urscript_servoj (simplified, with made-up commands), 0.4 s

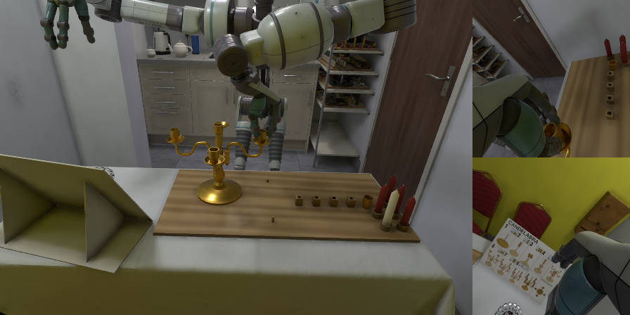R joints 33 97 14 114 89 -72 26, 604 -509 485, 0 0 -100, 100 0 0, 119, tips 21 -14 152, 30 130 154, 6 130 155. L joints 126 22 -108 99 116 -105 -150, 603 51 240, 1 -3 -100, 73 -69 3, 18, tips 22 -37 153, 34 -76 155, 9 -75 155. Torso joints 455. Base. Camera 1419 96 565, -88 -14 -46, -16 99 1
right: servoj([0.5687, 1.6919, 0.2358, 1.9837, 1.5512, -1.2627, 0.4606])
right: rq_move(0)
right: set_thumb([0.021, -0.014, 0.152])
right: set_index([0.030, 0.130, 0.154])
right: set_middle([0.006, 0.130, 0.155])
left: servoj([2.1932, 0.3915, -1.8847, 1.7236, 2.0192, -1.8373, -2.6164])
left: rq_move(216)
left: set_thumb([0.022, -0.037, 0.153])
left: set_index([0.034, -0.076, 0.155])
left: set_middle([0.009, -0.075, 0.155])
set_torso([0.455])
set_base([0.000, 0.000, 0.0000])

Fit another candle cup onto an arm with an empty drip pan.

right: servoj([0.5652, 1.6951, 0.2359, 1.9845, 1.5520, -1.2594, 0.4624])
left: servoj([2.1710, 0.4434, -1.8703, 1.6725, 2.1652, -1.7363, -2.3151])
left: rq_move(207)
left: set_thumb([0.022, -0.035, 0.153])
left: set_index([0.034, -0.079, 0.155])
left: set_middle([0.009, -0.078, 0.155])
set_base([0.000, 0.000, -0.0001])
